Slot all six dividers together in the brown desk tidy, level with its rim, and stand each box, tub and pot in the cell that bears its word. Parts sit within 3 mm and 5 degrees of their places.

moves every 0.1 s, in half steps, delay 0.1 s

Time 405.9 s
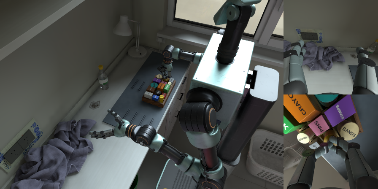C548 R544781543500600501443499582000t500498644i512505645m488502646e613713505 L452713397412519543544500590126t500575645i512426647m488426647e571721334

hold
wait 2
R504500499
R503492500
R503476500
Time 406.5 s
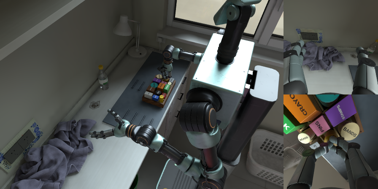C548 R544781543500600501443499582000t500498644i512505645m488502646e614713505 L452713397412519543544500590126t500575645i512426647m488426647e571721334

R502462499
R502472496
R503486497
hold
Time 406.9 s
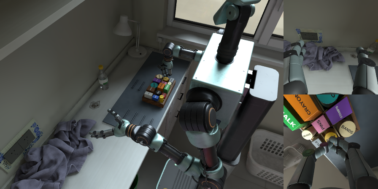C548 R545776543500600501443500582000t500498644i512505645m488503646e615711507 L452713397412519543544500590126t500575645i512426647m488426647e571721334

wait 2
Rt500501500i500500499m500498499
Rt500499500i500501500m500499500
hold
Rm500499499
R500484487500496500500t500497500i500503501m500503500
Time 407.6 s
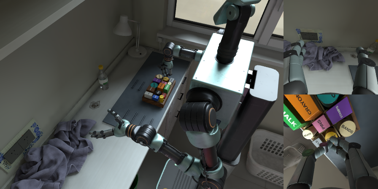C548 R545775543500600501443500582000t500496645i512506645m488504647e616711508 L452713397412519543544500590126t500575645i512426647m488426647e571721334

R500462472500488500500t500483502i500515502m500517502
R499460443500478500500t500472501i500525501m500527501
R498476410500468500500t500470500i500526500m500529500
R497494388500462500500
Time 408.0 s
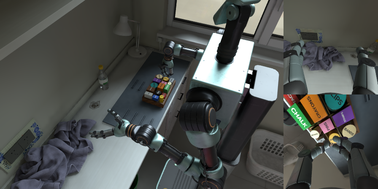C548 R544770537500600501436500577018t500482646i512517647m488516648e618710507 L452713397412519543544500590126t500575645i512426647m488426647e571721334

R497498385500460500500
R496500383500460500500t500497500i500504500
R494502387500460500500
R497518409499470498500
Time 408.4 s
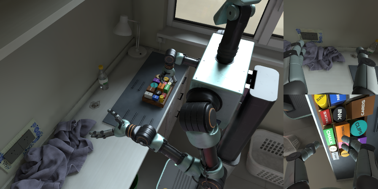C548 R543769514500600501417499556056t500462645i512535646m488536647e619719490 L452713397412519543544500590126t500575645i512426647m488426647e571721334

R499536449499484498500
R500536479
R502520493
hold
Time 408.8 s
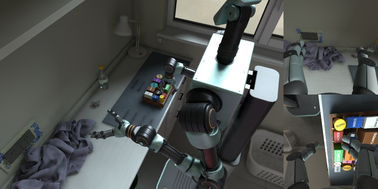C548 R543775501500600501410500543056t500462645i512535647m488536647e616725472 L452713396412519543544500590126t500575645i512426647m488426647e571721334

hold
hold
hold
R500498500
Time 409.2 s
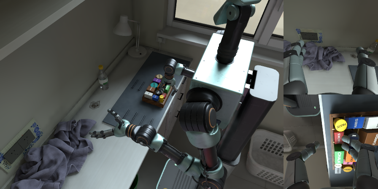C548 R543776501500600500410500543056t500462645i512535647m488536647e616725472 L452713397412519543544500590126t500575645i512426647m488426647e571721334

hold
hold
R502500499
R503510500
R501522502
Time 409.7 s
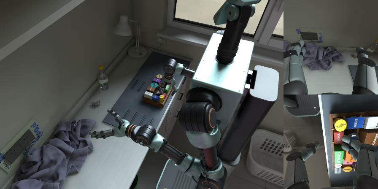C548 R543776501500600500410500543056t500462645i512535647m488536647e616725472 L452713397412519543544500590126t500575645i512426647m488426647e571721334

R501524502
R500518500
R500510500
hold
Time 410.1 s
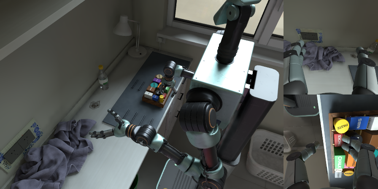C548 R543781501500600500410500543056t500462645i512535647m488536647e616725471 L452713397412519543544500590126t500575645i512426647m488426647e571721334

R498498501
R496498501
hold
R497500500
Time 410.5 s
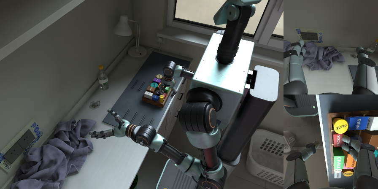C548 R542781501500600500410500543056t500462645i512535647m488536647e615725471 L452713397412519543544500590126t500575645i512426647m488426647e571721334

R498498501
hold
hold
hold
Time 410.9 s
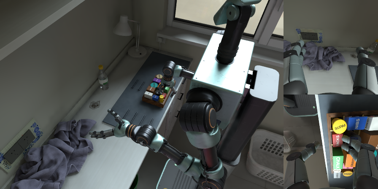C548 R542781502500600500410500544056t500462645i512535647m488535647e615725471 L452713397412519543544500590126t500575645i512426647m488426647e571721334

hold
R500500500
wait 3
R499498498
R500496500m500502500
R502490499
R504482499m500501500
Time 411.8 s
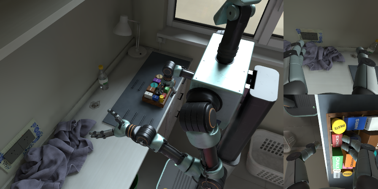C548 R541781502500600500410500544056t500462645i512535647m488536647e614725471 L452713397412519543544500590126t500575645i512426647m488426647e571721334

R506472498
R503462497
R502460499
R502472499
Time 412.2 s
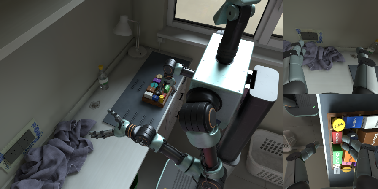C548 R542775501500600500410500544057t500462645i512535647m488537647e615725473 L452713397412519543544500590126t500575645i512426647m488426647e571721334

R502488499
hold
hold
R505484525500502500500t500496500i500505500m500504500
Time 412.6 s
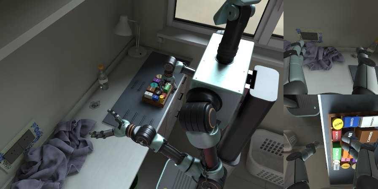C548 R542772501500600500410500543057t500462645i512535647m488537647e615725474 L452713397412519543544500590126t500575645i512426647m488426647e571721334

R509470555500506500500t500488500i500513500m500512500
R515470584500510500500t500484500i500517500m500516500
R518478600500512500500
R519480607498512501500
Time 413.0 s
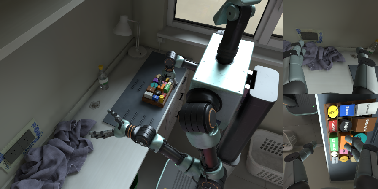C548 R543767511500600501412500547076t500453646i512546647m488546647e619720489 L452713397412519543544500590126t500575645i512426647m488426647e571721333

R519480607498514501500
R518478605501514502500
R518478605501514502500
R519480604500512500500
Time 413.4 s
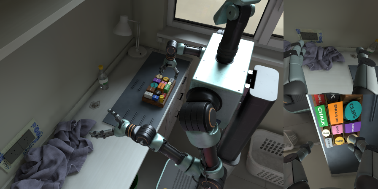C548 R547764534500600500417500555089t500446645i512553647m488553647e623705511 L452713397412519543544500590126t500575645i512426647m488426647e571721333

R518480602500512500500
R515482587503510500500
R513488562503508500500
R507492530
